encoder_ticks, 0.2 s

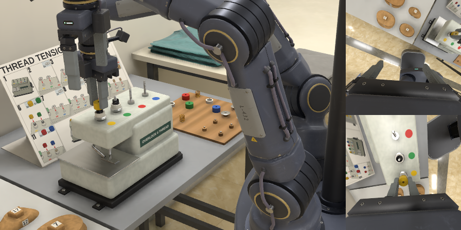R joints -40 44 -28 65 0 81 134, 535 -42 239, 0 0 -100, -90 43 0, 24. L joints -16 14 4 62 -21 110 14, 424 223 430, 0 0 -100, 0 -100 0, 110. Torso joints 400. Base. Camera -12 1118 808, 27 -86 -43, -96 -28 -3
1588,2552,1733,2783,2046,2971,3575,24,1865,2205,2096,2755,1808,3299,2207,110,400,0,0,2048

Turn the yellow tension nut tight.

1556,2566,1667,2781,2093,2974,3837,15,1865,2205,2096,2756,1808,3299,2207,110,400,0,0,2048
